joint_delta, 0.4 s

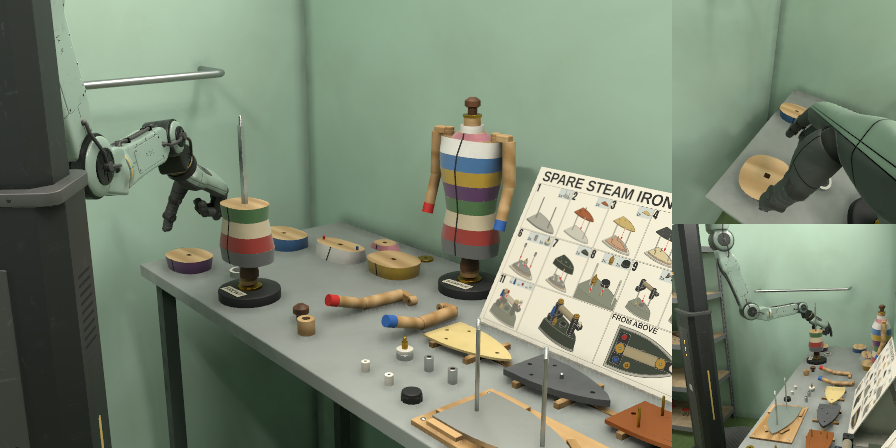R joints 9 12 81 -8 -51 48, 703 -87 113, 29 28 -91, 68 -73 -1, 71, tips 19 -5 149, 20 117 150, 8 52 89, -13 48 80. Torso joints 760. Base. Camera -1074 -469 598, 96 4 -27, 4 -100 -2

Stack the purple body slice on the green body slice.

R484522372483605525500t500500500i500500500m500500499r500500500 B500500500
